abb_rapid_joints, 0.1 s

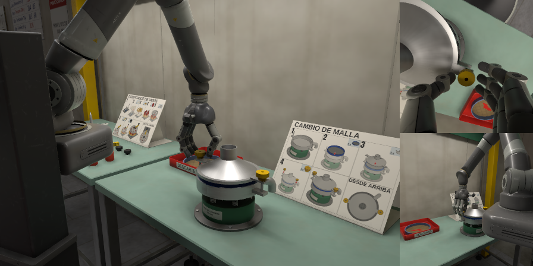R joints 65 32 41 121 -46 44 -99, 451 -226 197, 0 0 -100, 6 100 0, 48, tips 0 -37 176, 30 34 178, 0 35 178, -30 34 178. Torso joints 866. Base. Camera -536 -652 542, 89 38 -25, 39 -92 -2
MoveAbsJ [64.9,32.4,40.6,121.1,-45.7,44.4,-99.2], vmax, fine, tool0;
g_MoveTo 48.0;
Set_thumb [0.0,-36.7,175.7];
Set_index [30.3,34.0,178.0];
Set_middle [0.0,34.6,178.2];
Set_ring [-30.3,33.7,178.2];
Set_torso [865.6];
Set_base [0.0,0.0,0.0];

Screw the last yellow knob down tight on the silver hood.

MoveAbsJ [68.6,34.3,45.2,121.1,-50.6,46.3,-122.4], vmax, fine, tool0;
g_MoveTo 41.2;
Set_thumb [0.0,-32.7,175.7];
Set_index [30.3,30.0,178.0];
Set_middle [0.0,30.1,178.2];
Set_ring [-30.3,29.2,178.2];
